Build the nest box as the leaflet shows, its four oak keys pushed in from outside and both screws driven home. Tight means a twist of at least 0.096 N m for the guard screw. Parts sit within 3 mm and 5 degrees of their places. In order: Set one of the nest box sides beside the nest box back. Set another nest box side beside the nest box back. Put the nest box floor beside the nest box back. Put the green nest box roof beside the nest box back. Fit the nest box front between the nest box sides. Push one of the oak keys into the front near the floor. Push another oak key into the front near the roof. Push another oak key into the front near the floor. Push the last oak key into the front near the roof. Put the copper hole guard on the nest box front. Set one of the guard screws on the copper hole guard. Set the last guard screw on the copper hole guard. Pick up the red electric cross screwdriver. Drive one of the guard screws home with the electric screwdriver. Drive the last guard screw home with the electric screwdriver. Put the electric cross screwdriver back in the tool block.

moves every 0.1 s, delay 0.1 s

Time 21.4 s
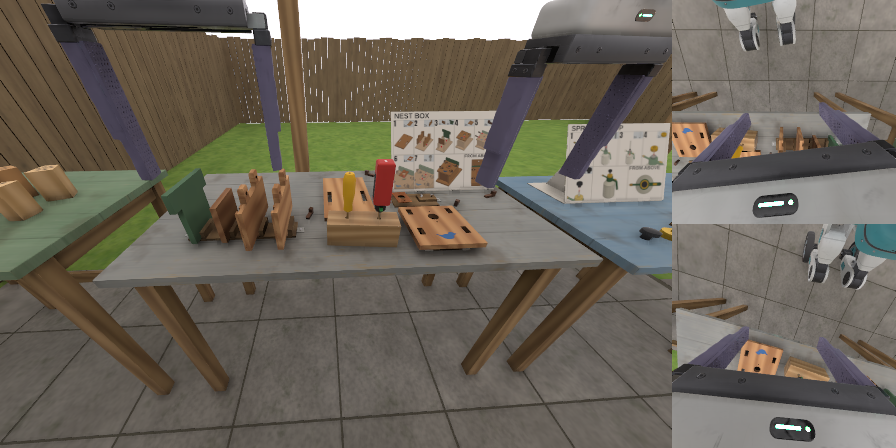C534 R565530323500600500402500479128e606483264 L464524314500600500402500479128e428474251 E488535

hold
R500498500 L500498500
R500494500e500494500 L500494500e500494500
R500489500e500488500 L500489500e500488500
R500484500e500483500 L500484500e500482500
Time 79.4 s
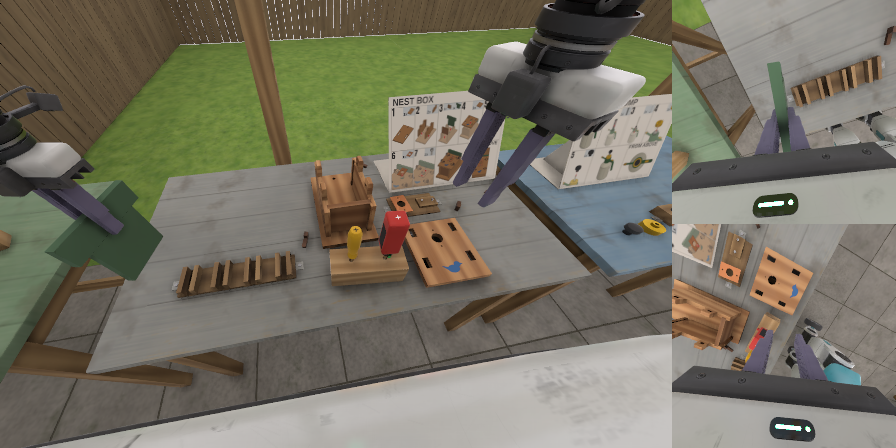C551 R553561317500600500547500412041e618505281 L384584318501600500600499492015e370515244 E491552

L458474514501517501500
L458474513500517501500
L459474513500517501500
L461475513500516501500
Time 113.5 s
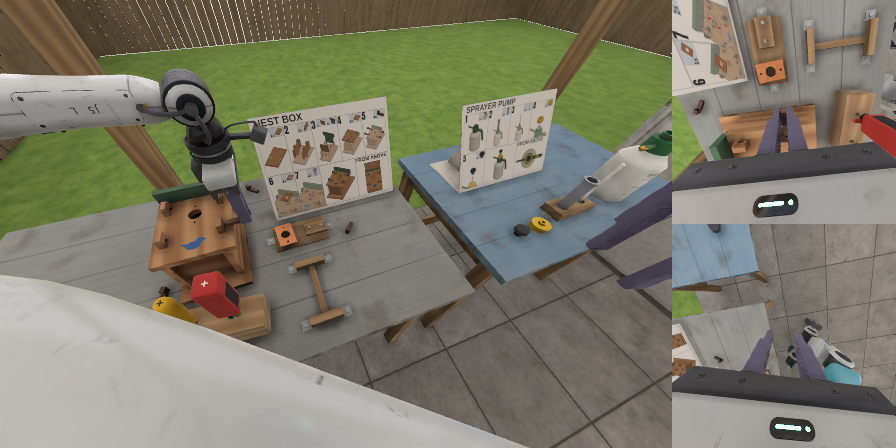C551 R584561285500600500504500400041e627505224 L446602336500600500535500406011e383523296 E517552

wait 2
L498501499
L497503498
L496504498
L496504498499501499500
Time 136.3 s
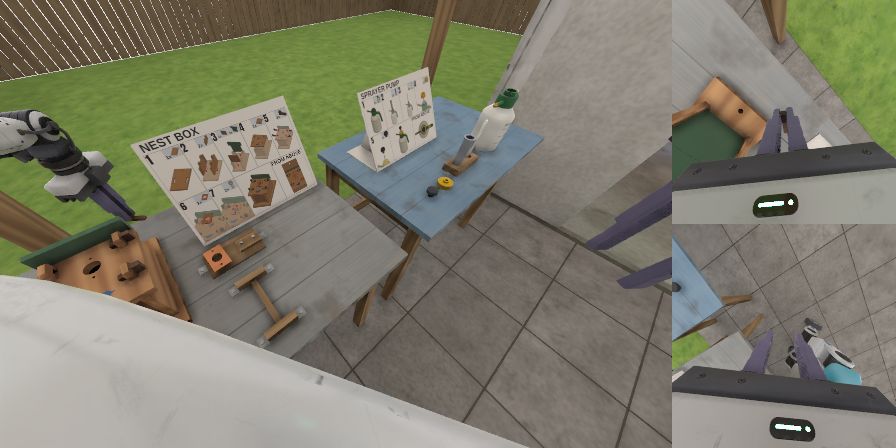C551 R584561286500600500504500400041e627505228 L349623354500600500491500600011e374534285 E517552

L499501499 B500500566
R499500500 B500500572
B500500575
B500500576
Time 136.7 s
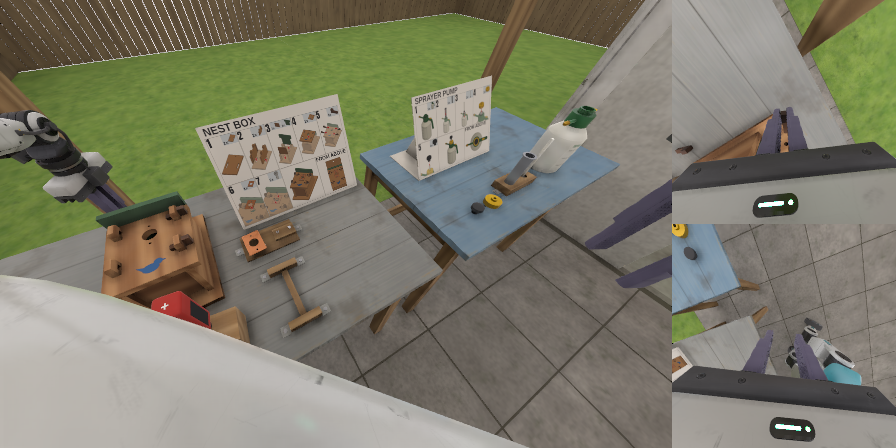C551 R584561286500600500504500400041e627505229 L348623354500600500491500600011e373534284 E517552

B500500575
B500500573
B500500568
B500500561
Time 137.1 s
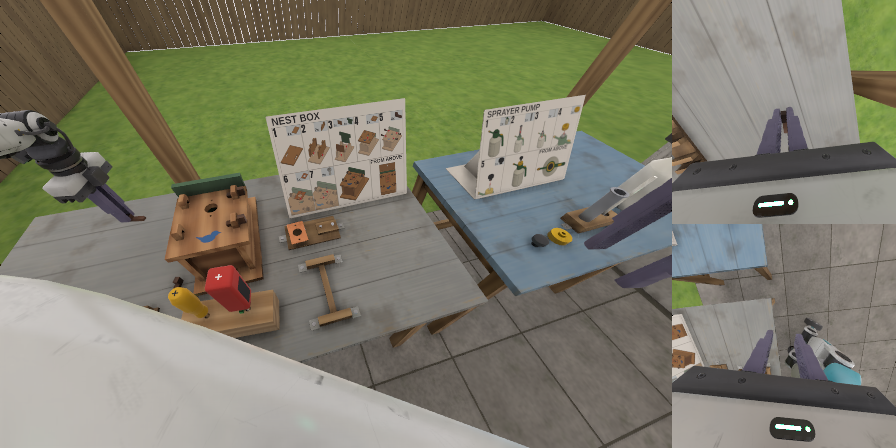C551 R584561286500600500504500400041e627505228 L348623354500600500491500600011e374534284 E517552

B500500553
B500500544
R501500500 L501499501 B500500533
B500500521
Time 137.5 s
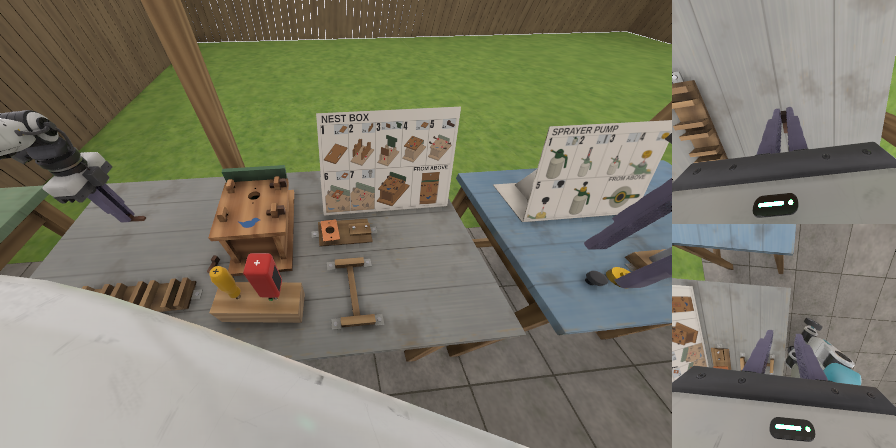C551 R584561286500600500504500400041e627505226 L349623354500600500491500600011e375534286 E517552

R501500499
R501500499 L501500501
hold
hold
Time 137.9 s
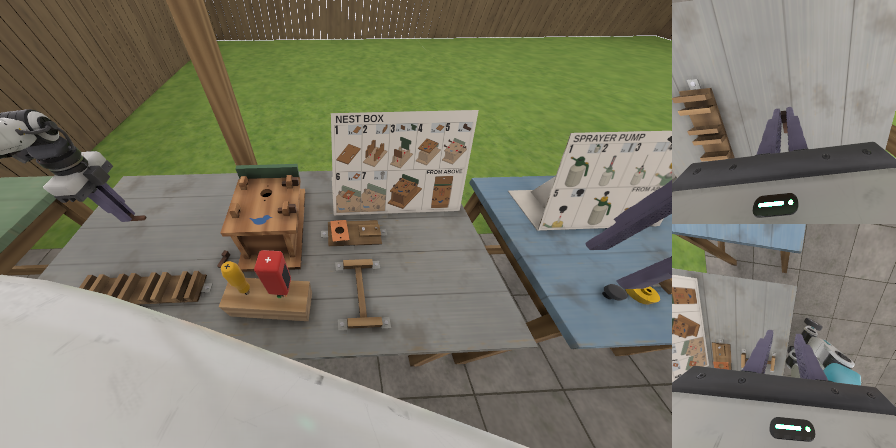C551 R584561285500600500503500400041e627505225 L349623354500600500491500600011e376534288 E517552

hold
L508497499
L518492497
L530487494
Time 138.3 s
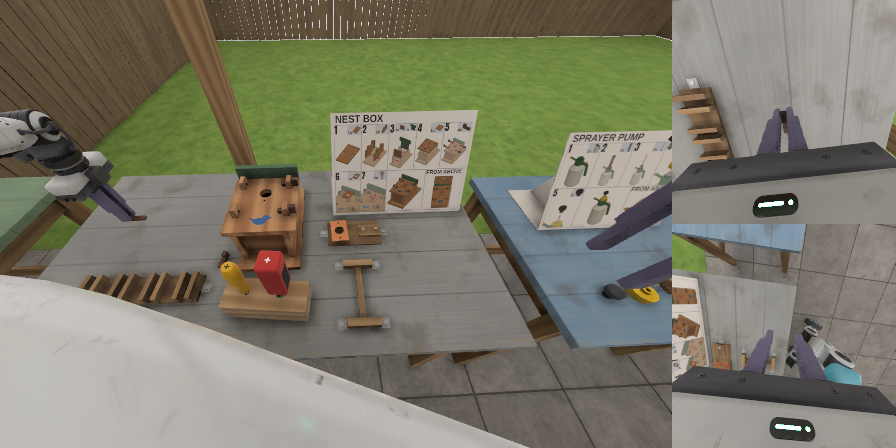C551 R585561285500600500504500400041e627506224 L350623354500600500491500600011e375534287 E517552

L540484492500501500500
L545482492
L546481492
L546481492
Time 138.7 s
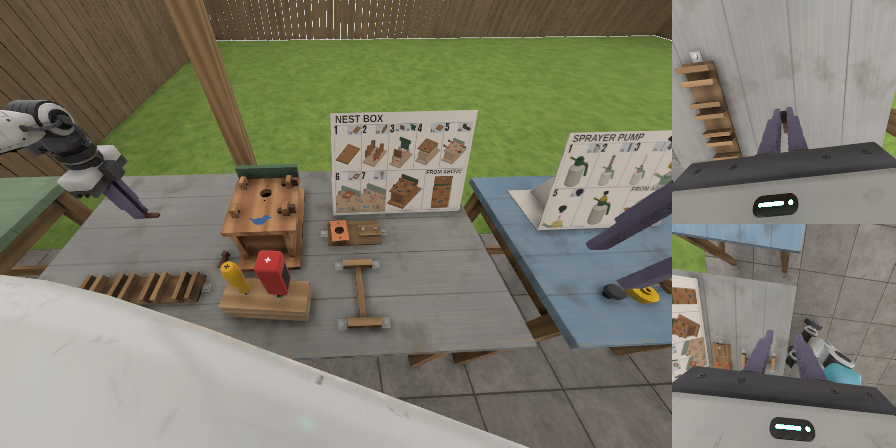C551 R584561285500600500504500400041e627506225 L369615351499600501491499600011e370533276 E517552

L546482492499501500500
L546482491
L546481492
L546481492
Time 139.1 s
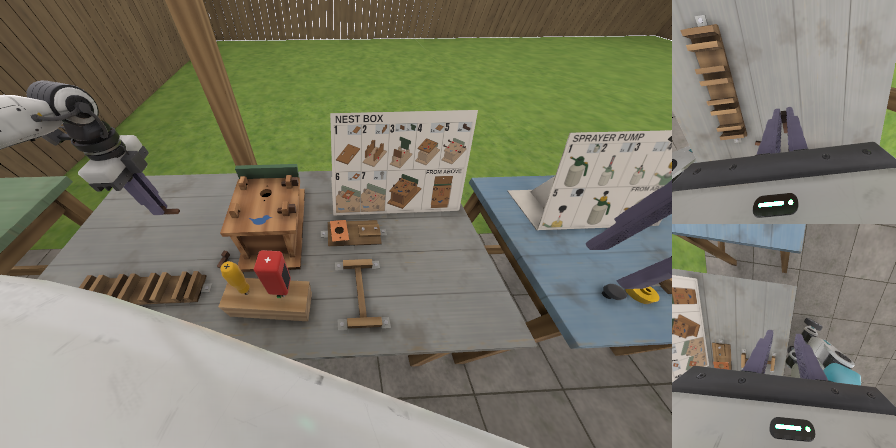C551 R584561285500600500504500400041e627506225 L386608348498600500492500600011e369533275 E517552

L546482492499501499500
L546482492
L545483492500501500500e508491513
L543488492500501500500e508490514
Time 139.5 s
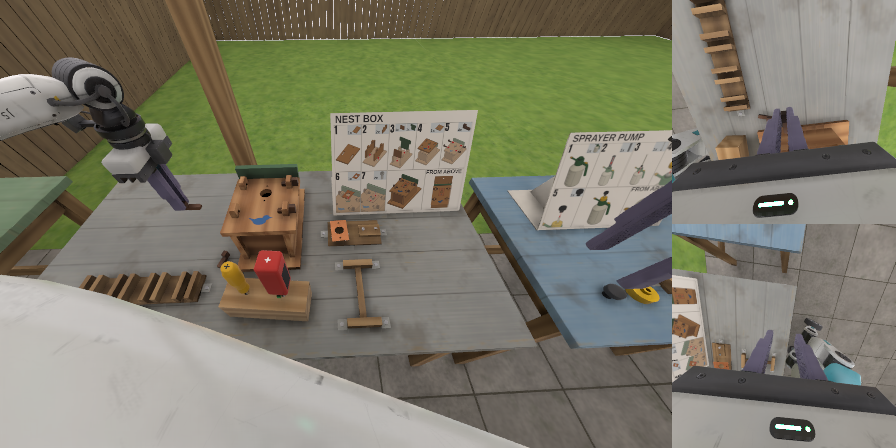C551 R584561285500600500504500400041e627506225 L406599345499600500493500600011e371531279 E517552

L538494493e510490516
L523506496
L508515499
L500512499
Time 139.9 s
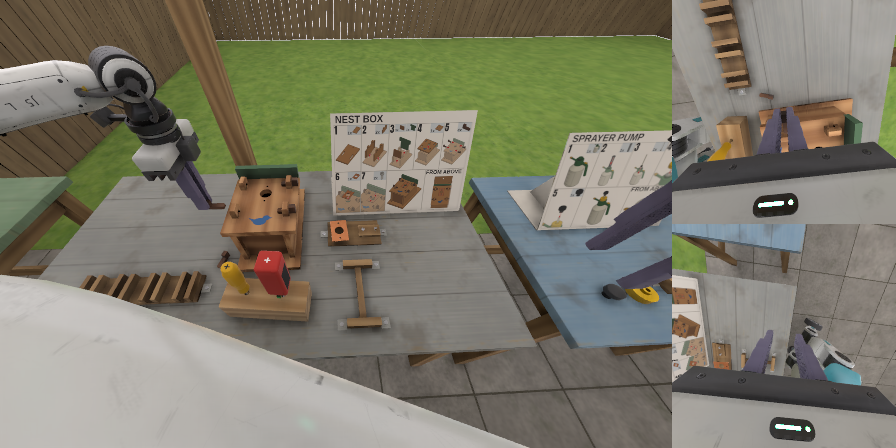C551 R584561285500600500504500400041e627506225 L422598342498600500494500600011e374528285 E517552

L499504500
hold
hold
L500500500
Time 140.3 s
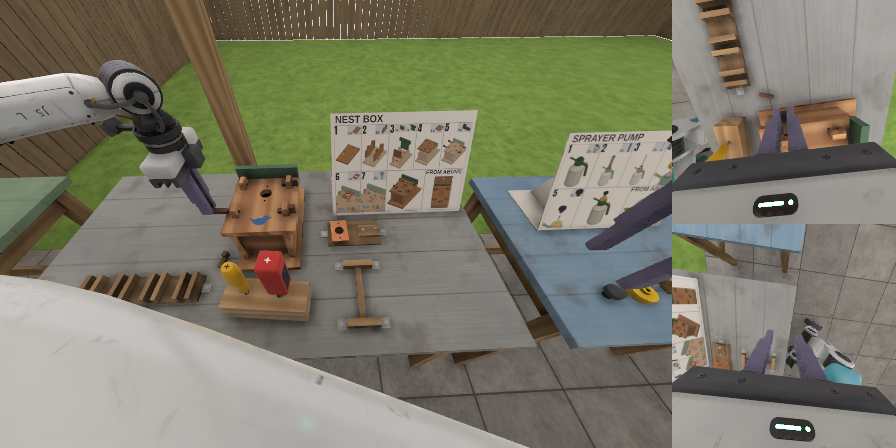C551 R584561285500600500504500400041e627506225 L422600342499600500494500600011e374528285 E517552

L502501500
L504503500
L504504500
L504503500500501501500
L505502501
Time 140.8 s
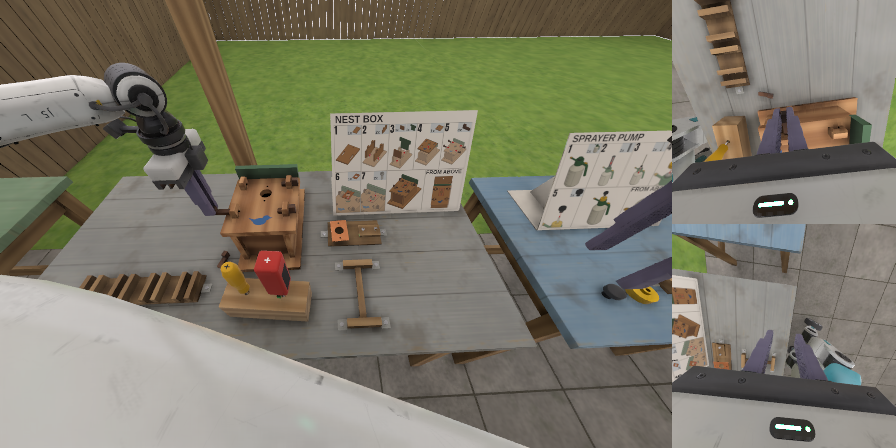C551 R584561285500600500504500400041e627506225 L423602342498600500494500600011e375528286 E517552

L506501501500500500500
L506500500
L506500500
L506500500
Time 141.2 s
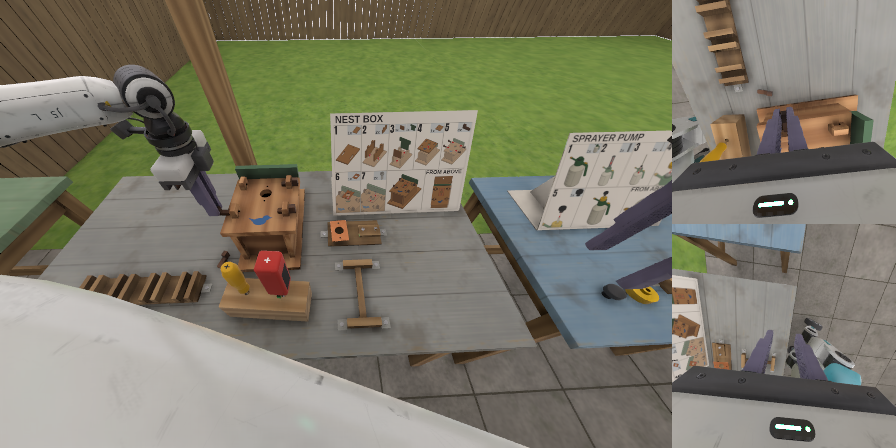C551 R584561285500600500504500400041e627506225 L425602342498600500494500600011e376527287 E517552

L506500500
L505500500
L505500501
L506500501
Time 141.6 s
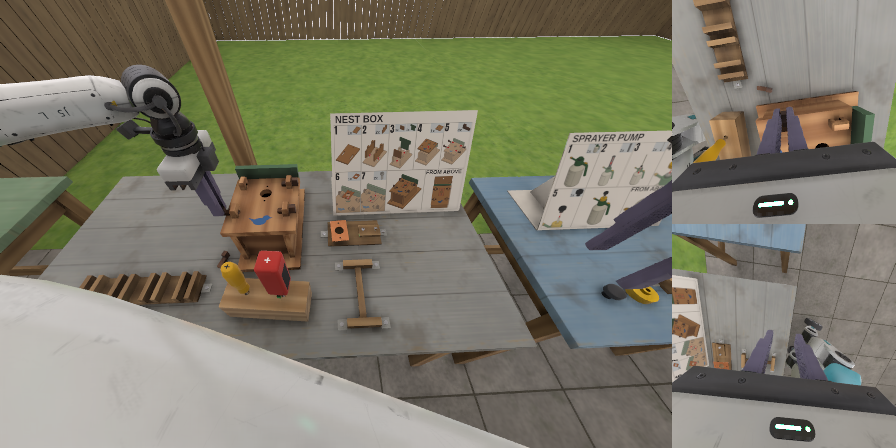C551 R584561285500600500504500400041e627506225 L428602342498600500495500600011e377527289 E517552

L506500500
L506500500
L505500501
L505500501
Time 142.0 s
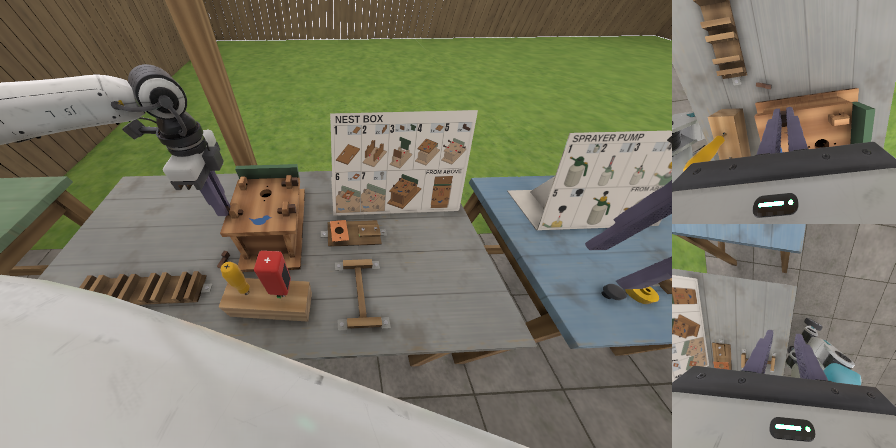C551 R584561285500600500504500400041e627506225 L431602342498600500495500600011e378526291 E517552

hold
hold
L500500500500500500519
hold
hold
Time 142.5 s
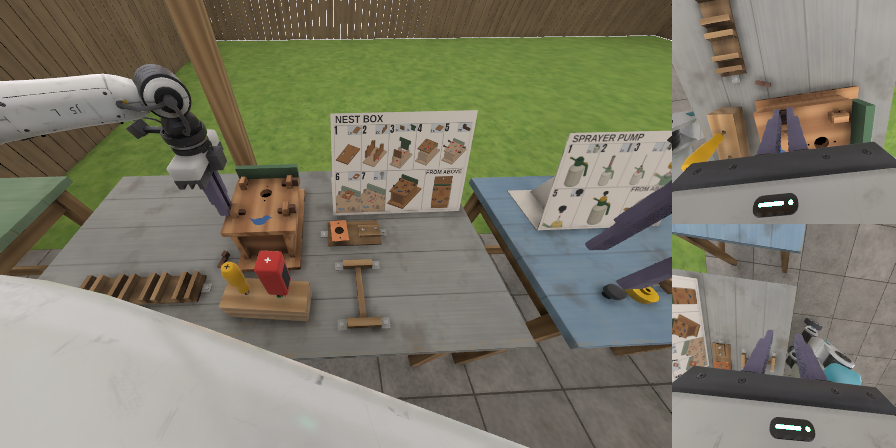C551 R584561285500600500504500400041e627506225 L432602343498600500494500600011e379526291 E517552

hold
hold
hold
L500491500
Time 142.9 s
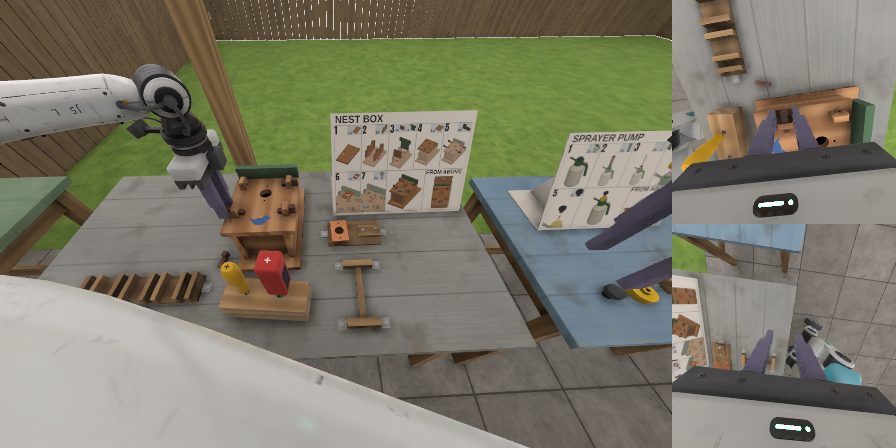C551 R584561285500600500504500400041e627506225 L432602343498600500494500600030e379526291 E517552

L500482500500501500500
L498481499500505501500
L496485498500510503500
L496489497501515505500
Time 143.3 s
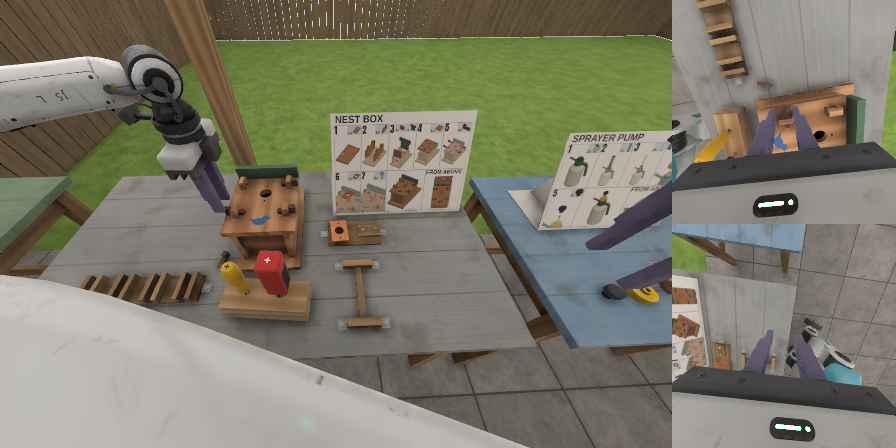C551 R584561285500600500504500400041e627506225 L431595342496600500502500600030e379525291 E517552

L496493497501518506500
L495495497501518506500
L495496498501518505500e499496498
L495498498502518505500e497498496
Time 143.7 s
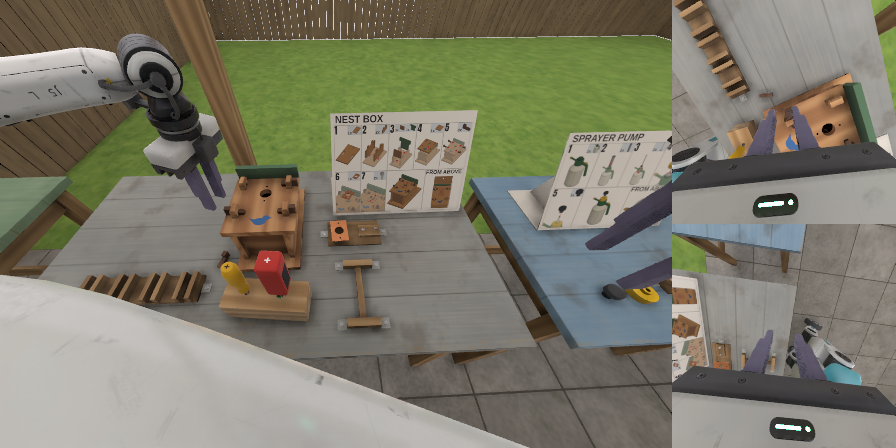C551 R584561285500600500504500400041e627506224 L429592341488599504529499596030e379524291 E517552

L495499498503518505500e496501495
L495499498503518505500e496500494
L495499498503517504500
L496500498503517504500
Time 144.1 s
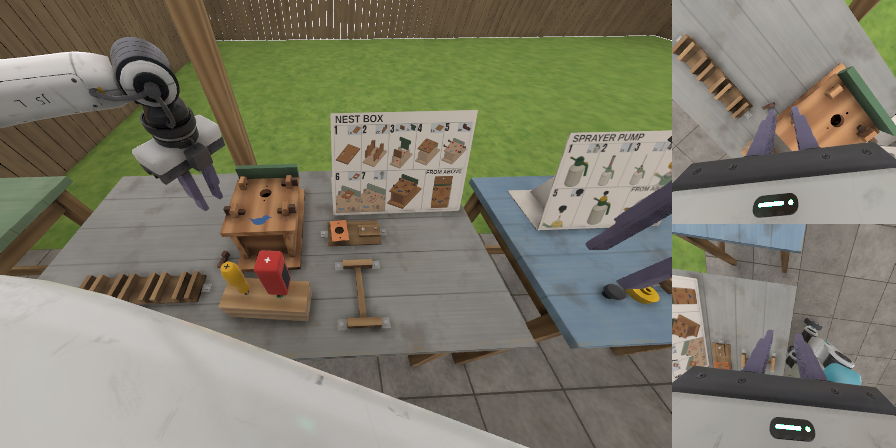C551 R584560285500600500503500400041e627505225 L427591340483598513554498584030e377524288 E517552

L496500498503518505500
L496500498504518505500
L496500498504518504500
L497500499503518504500
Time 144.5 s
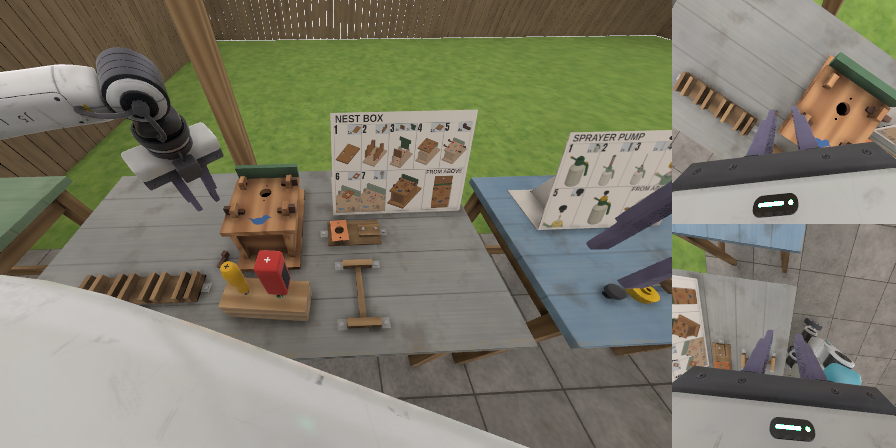C551 R584560285500600500504500400041e627505224 L425591339481596522573498569030e375525285 E517552

L497501499504518504500
L497502498505518503500
L497502498505518502500
L498503499505518502500
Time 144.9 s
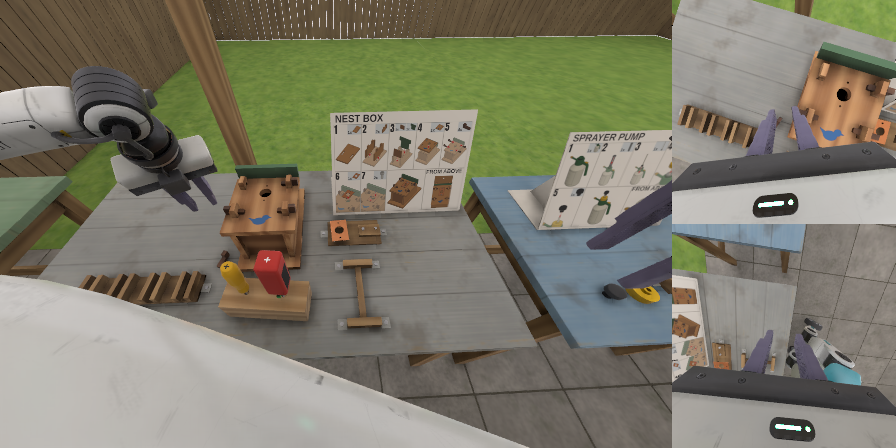C551 R584560285500600500504500400041e627505225 L424592339485593535590499543030e370531276 E517552

L498503499505517502500
L498503498505517502500
L498503498505518502500
L498504498506518501500
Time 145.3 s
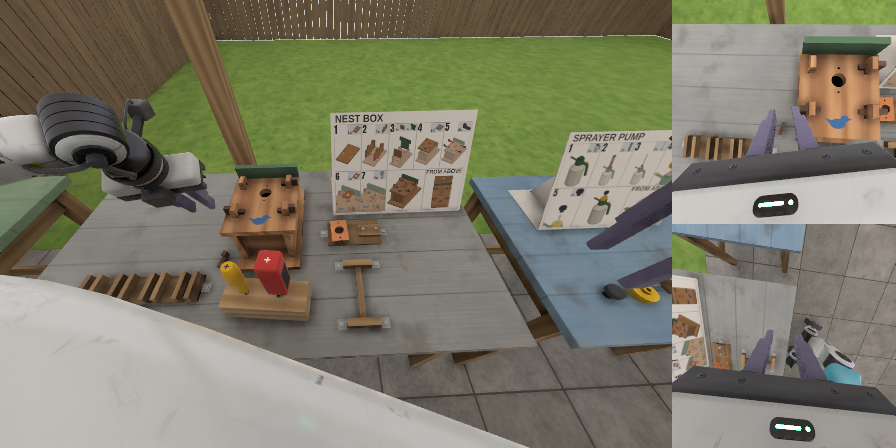C551 R584560285500600500504500400041e627505225 L423593338493589545599500517030e366536265 E517552

L498505498506518500500
L499506498505518500500e496518466
L499509498505518500500
L500517498505517500500
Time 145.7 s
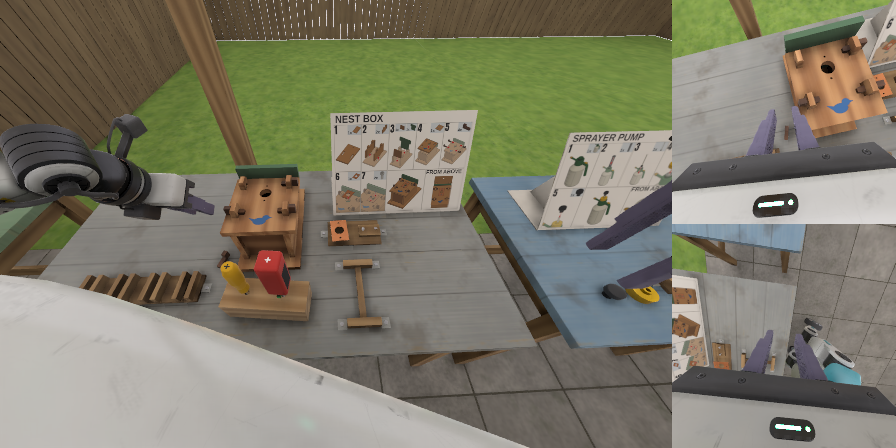C551 R584561285500600500504500400041e627506225 L422596337506585552599500489030e364544250 E517552

L499525498504514499500
L499533499503508499500
L500539500502503500500
L500542500e498489510
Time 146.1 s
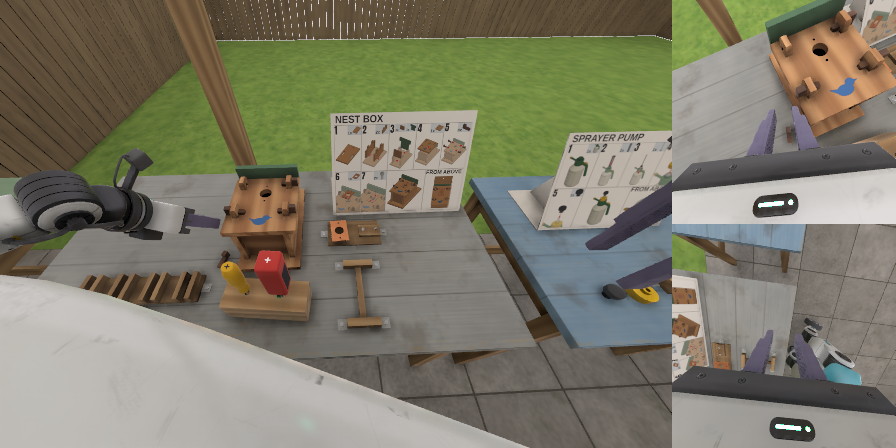C551 R584561285500600500504500400041e627506225 L422610337514582555597500476030e364545244 E517552

L500541499e499485519
L500535499e499486520
L500525499e501492517
L500513499e501496510
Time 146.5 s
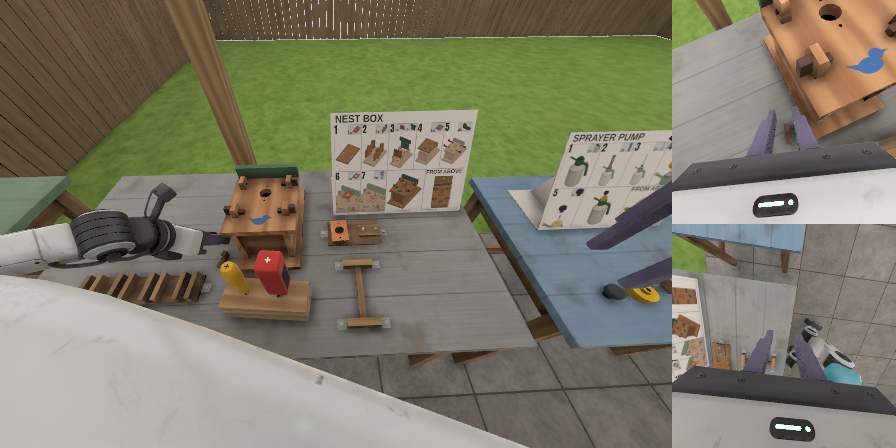C551 R584561285500600500504500400041e627505224 L422625336514582555597500476030e363539251 E517552

hold
hold
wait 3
L500500501
hold
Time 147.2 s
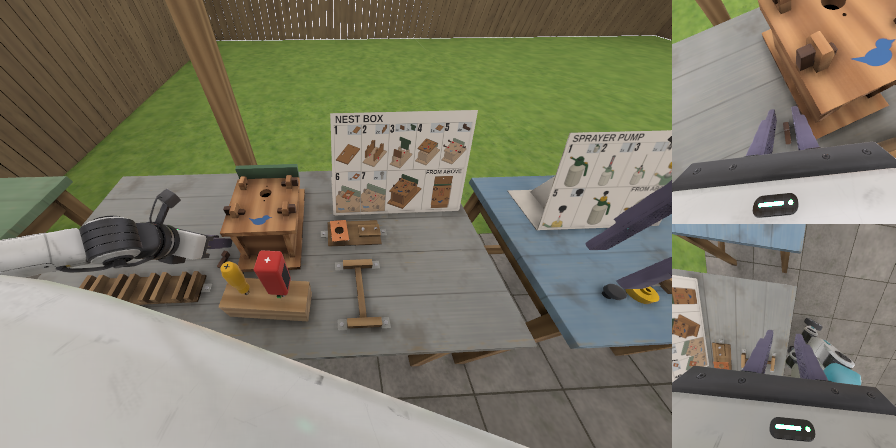C551 R584561285500600500504500400041e627506225 L422626336514582555597500476030e363539252 E517552

hold
hold
L500504501
L500510500499501500500
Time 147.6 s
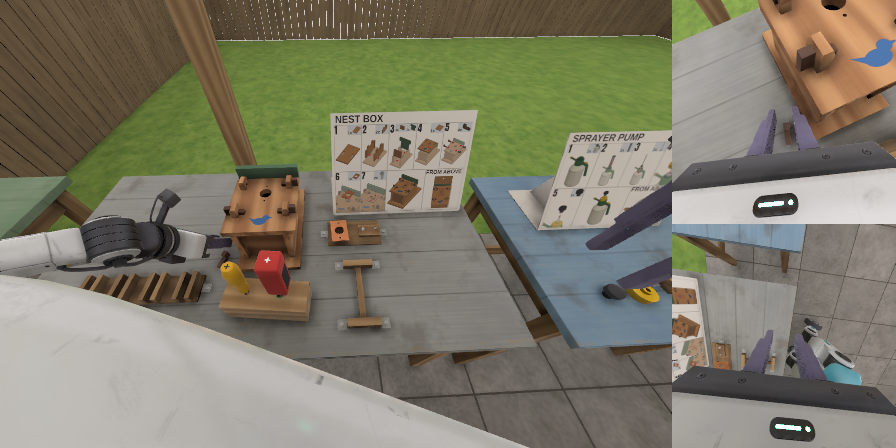C551 R584561285500600500504500400041e627506225 L422627337514582555597500476030e364539253 E517552

L500518500e501495515
L500522500e503494520
L500519499e503497517
L500513499e502497512
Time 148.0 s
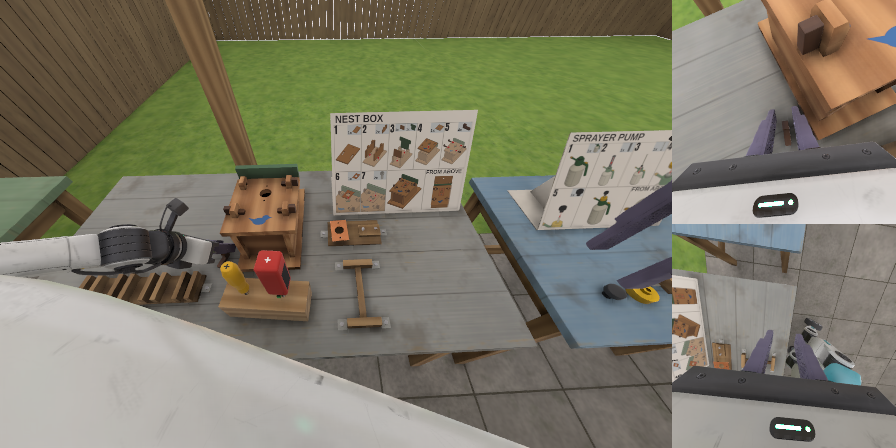C551 R584561285500600500504500400041e627506224 L422635337514583554597500475030e365537260 E517552

hold
L500502500
hold
L500500500500501500470
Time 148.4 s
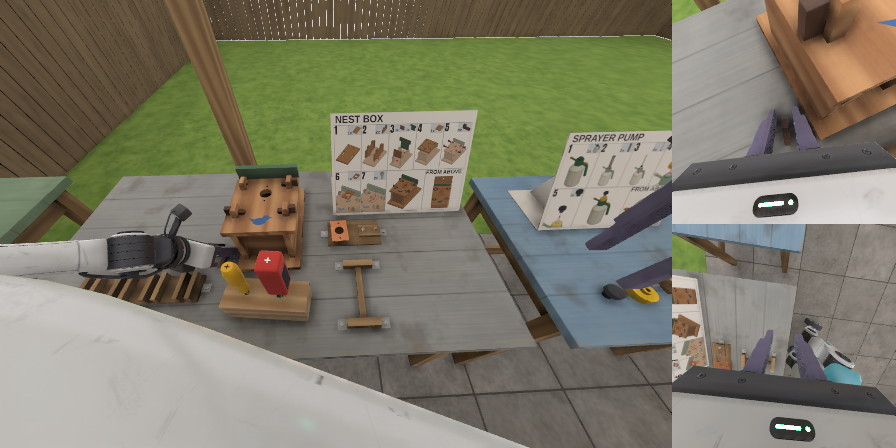C551 R584561285500600500504500400041e627506225 L422637337514583554597500475030e365537262 E517552

hold
hold
hold
hold
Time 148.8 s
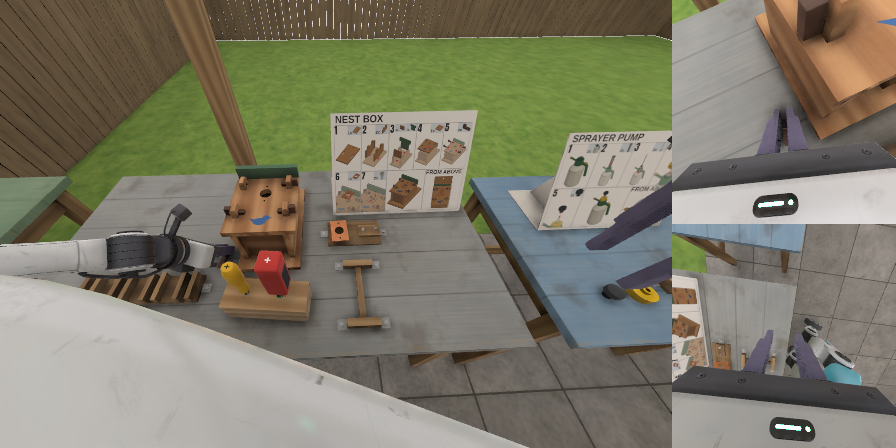C551 R584561285500600500504500400041e627506225 L422637337515583554597500474011e365537262 E517552

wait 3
L500491501501498500500
L500480503501496500500
L499466506500492500500e497497490
L498457509500487500500
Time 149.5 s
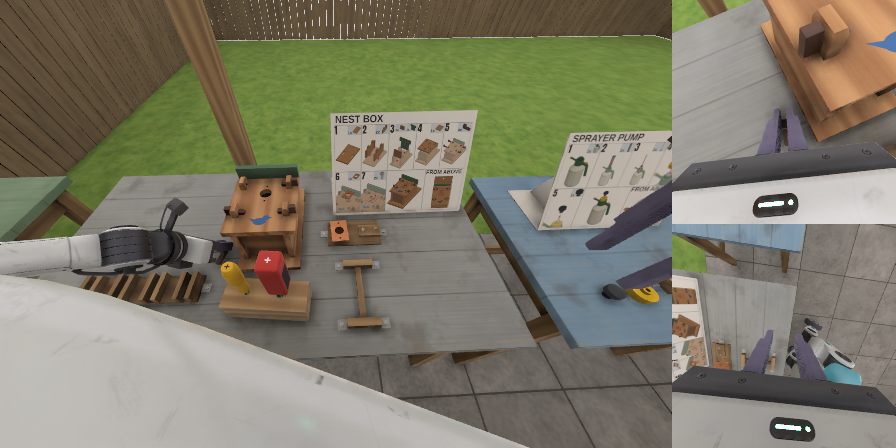C551 R584561285500600500504500400041e627506225 L422631338512582555598500479011e364537259 E517552

L498459510500483500500
L497464512500481500500
L497472513500481500500
L498478513500481501500
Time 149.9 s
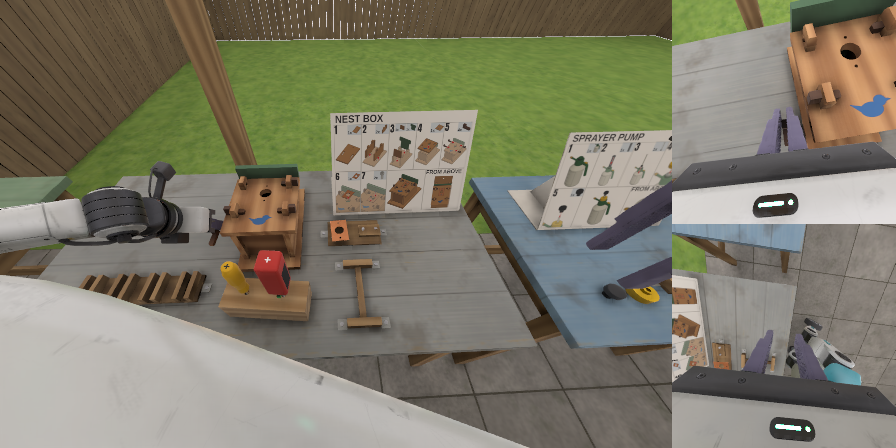C551 R584561285500600500504500400041e627505225 L421612343496583556600499508011e365536262 E517552

L498480513500481501500
L497480512500481500500
L497480511500481500500
L497480511500481500500
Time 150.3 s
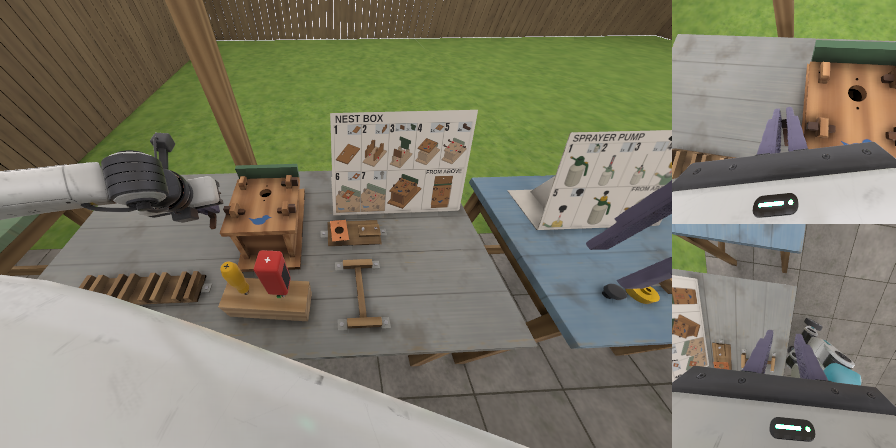C551 R584561285500600500504500400041e627505225 L420604347482583553594500533011e368535272 E517552

L498481512500481500500
L498483511500481501500
L498486511500482501500e517490527
L498490511500482500500e518488525
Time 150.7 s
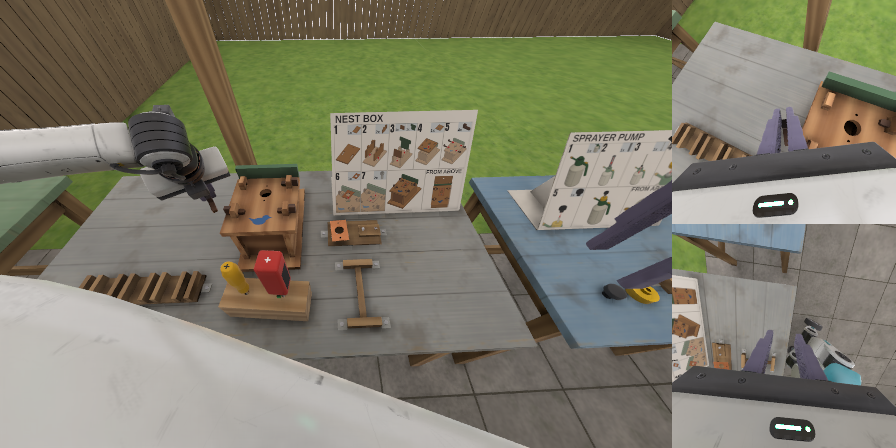C551 R584561285500600500504500400041e627505225 L419596352467583546581500558011e374532285 E517552

L498494510500481500500e520490525
L498497510500481500500e518493522
L499499510500482500500
L499500510500482500500
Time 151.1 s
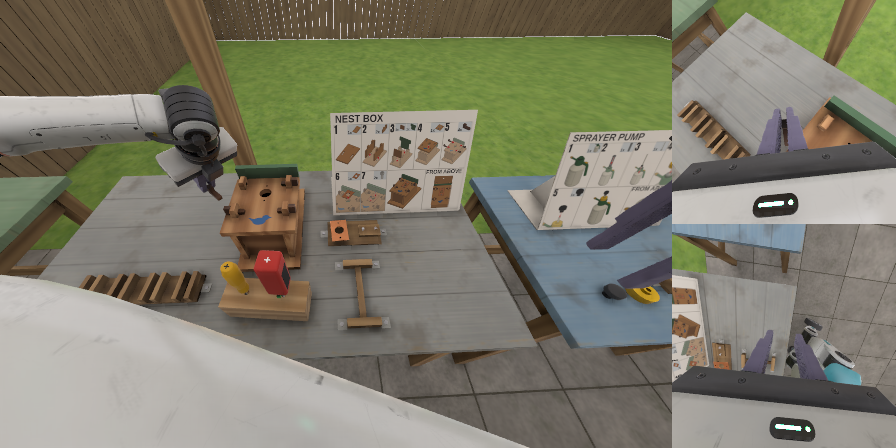C551 R584561285500600500504500400041e627506225 L418594357455583533559500581011e384527298 E517552

L499500509500481500500
L499500509501481500500
L499500509501482500500
L500500510500482500500
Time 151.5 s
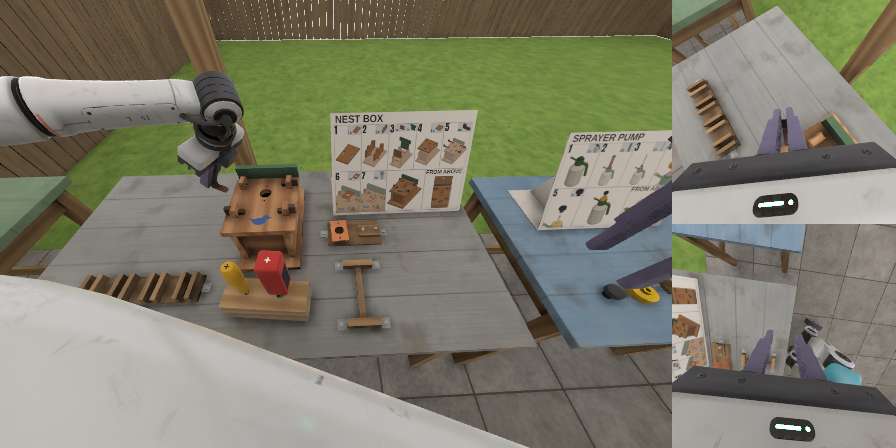C551 R584561285500600500504500400041e627506225 L417594361447583519533500594011e392527305 E517552

L500500510500481500500
L500500509500481500500
L500500509501482500500
L500503509501483500500
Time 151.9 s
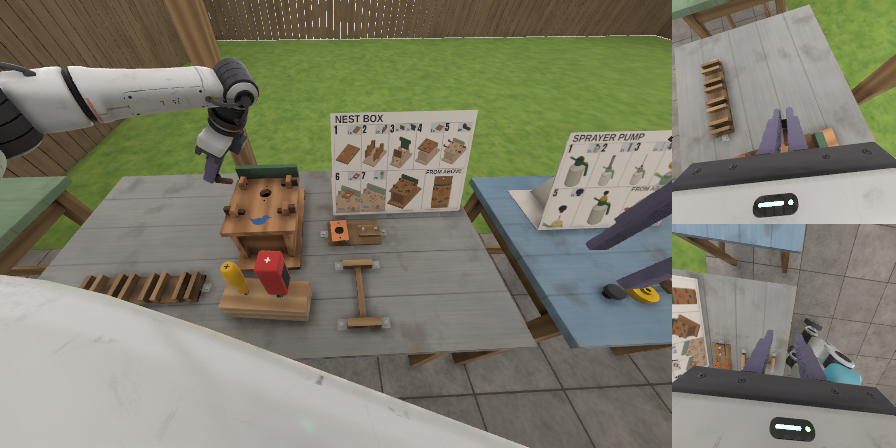C551 R584561285500600500504500400041e627506225 L417594366444583503504500600011e402528312 E517552

L500512505500489500500
L500518502500496500500e507505504
L500513501e503503502
Le501501501
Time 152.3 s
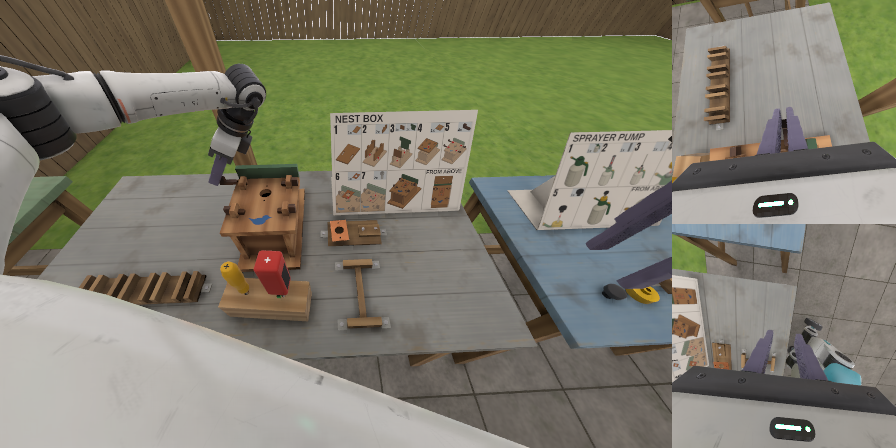C551 R584561285500600500504500400041e627506224 L417600367444583497494500600011e406530314 E517552

L500500500
hold
hold
L502502500
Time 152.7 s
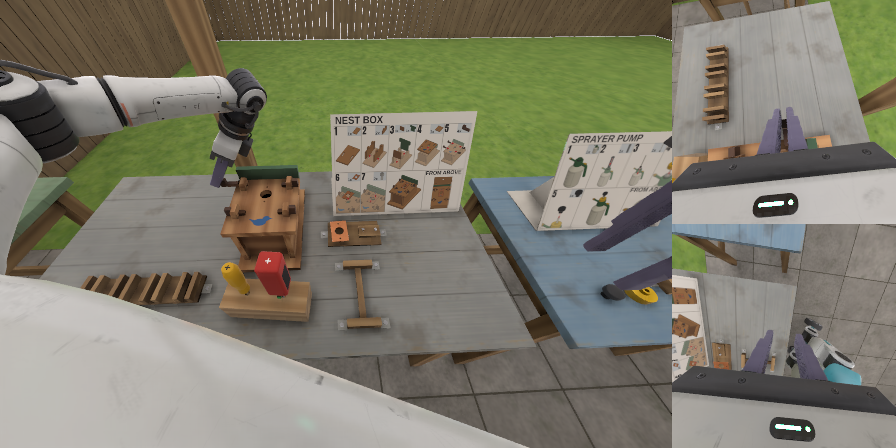C551 R584562285500600500504500400041e627506225 L417601367444583497494500600011e405531314 E517552

L503503500500499499500
L504504500
L504504499500500499500
L505503499
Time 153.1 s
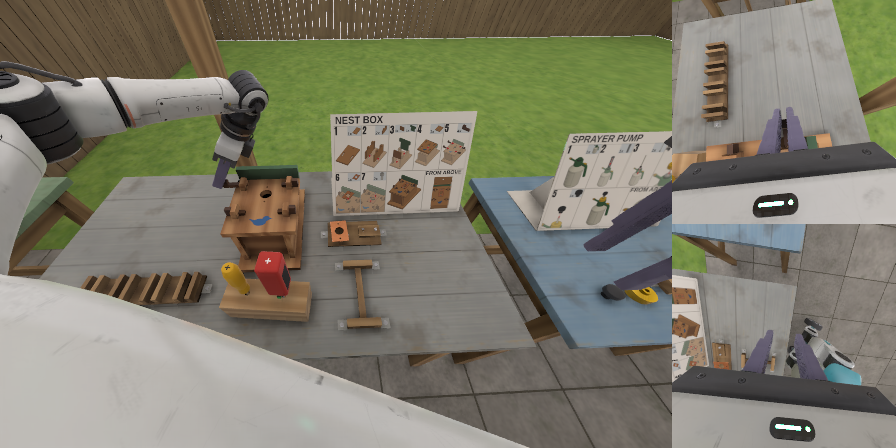C551 R584561285500600500504500400041e627506224 L419602367445583497493500600011e406531314 E517552

L505501500
L506500501
L506500500
L506500500
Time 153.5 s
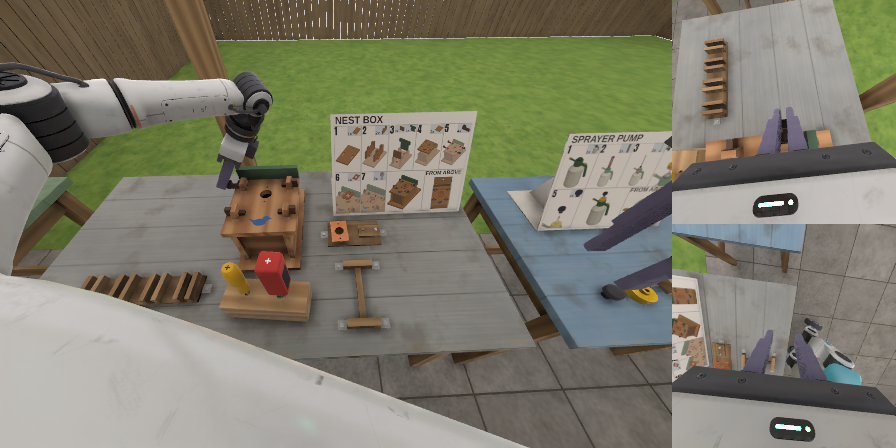C551 R584561285500600500504500400041e627506224 L421602367445584497494500600011e408532315 E517552

L506500500
L506500500
L505500500
L505500501
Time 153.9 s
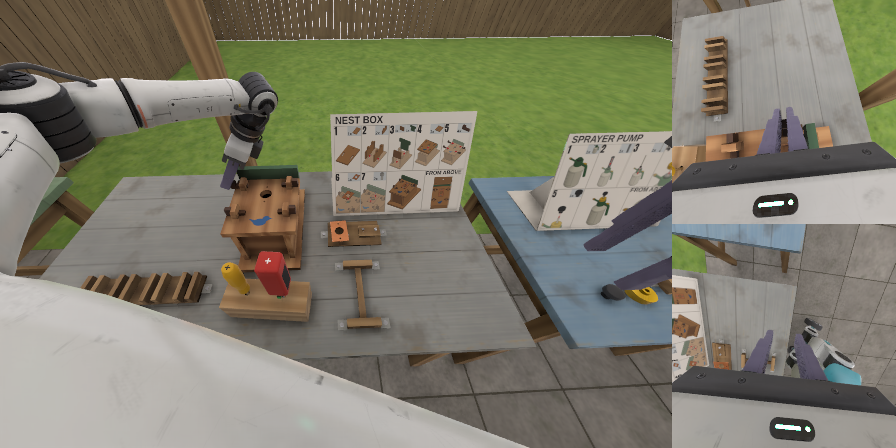C551 R584561285500600500504500400041e627506224 L423602367445584497494500600011e409532316 E517552

L506500501
L506500500
L506500500
L505500500
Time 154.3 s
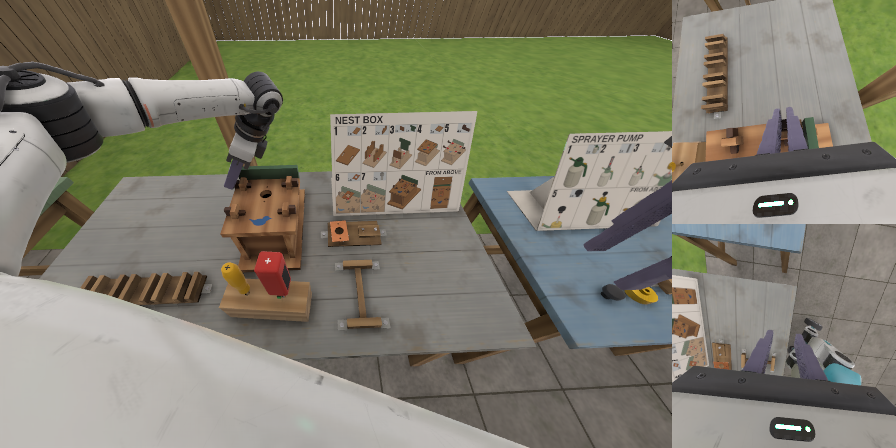C551 R584561285500600500504500400041e627506225 L426602367445584497494500600011e411532317 E517552

hold
hold
hold
hold
L501500500500500500519
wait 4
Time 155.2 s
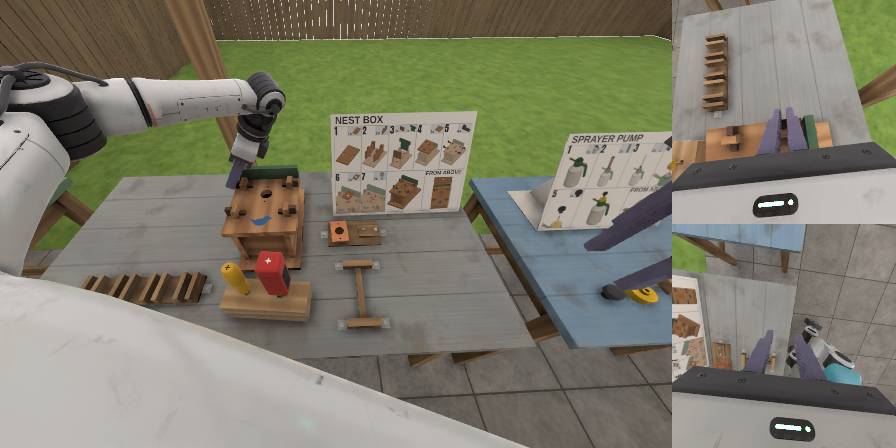C551 R584561285500600500504500400041e627506225 L427602367445583497494500600011e412532317 E517552

hold
hold
hold
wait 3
L499491500
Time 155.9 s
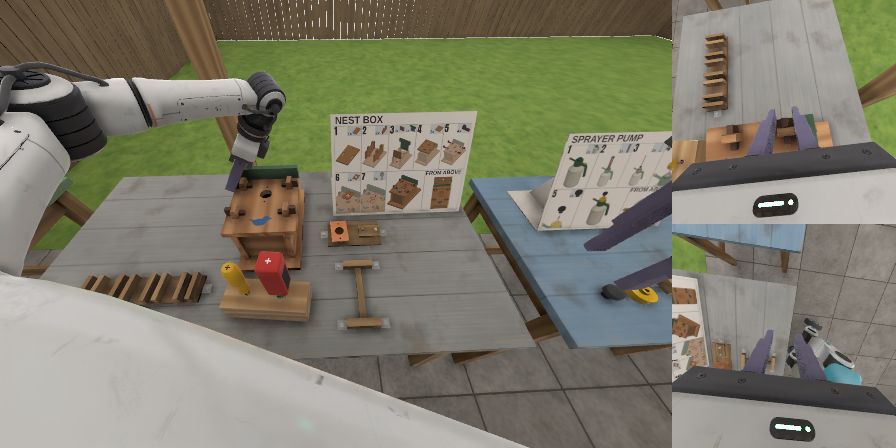C551 R584561285500600500504500400041e627506225 L427602367445584497494500600030e412532317 E517552

L499481500500500500540
L501473500500501499500e498483498
L504470500500503499500e499476497
L513476499500508497500e499474496
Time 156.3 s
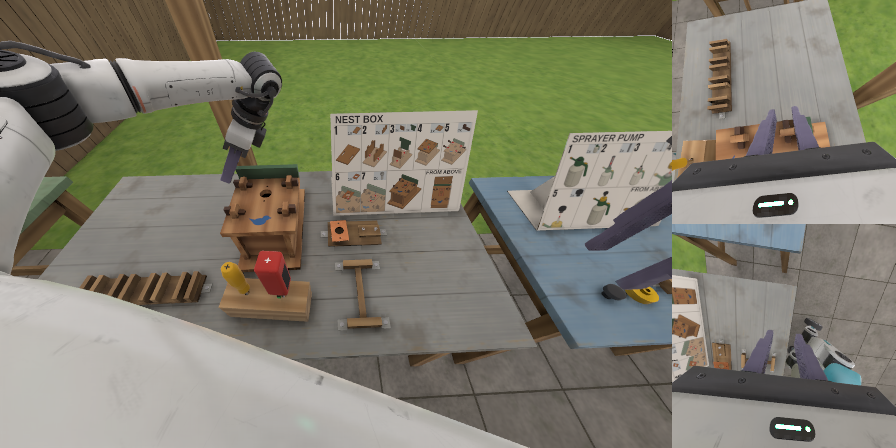C551 R585561285500600500503500400041e627505225 L427593367446584498495500600031e411527316 E517552

L523486497499513495500e500481497
L528495496499516494500e499490498
L529500496499517494500
L529503496498517494500
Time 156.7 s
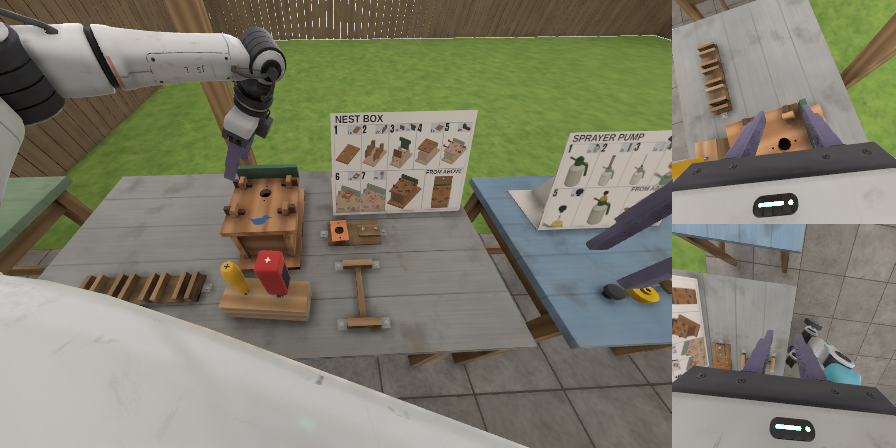C551 R584561285500600500504500400041e627506225 L437588366453588507515500599070e411519315 E517552

L529504496497517494500
L530504496496517494500
L529505495496516494500
L529506494496516494500
